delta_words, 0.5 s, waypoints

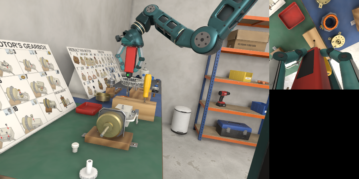R -13 63 767, 0 100 0, 94 0 35, 40, tips 0 -29 152, 21 12 151, -27 16 152. Camera 1077, 3 20 98, 99 -13 0

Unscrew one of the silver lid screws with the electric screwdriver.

R left 6 up 8 near 23 ccw 2 close 15t500528486i469484480m535480478
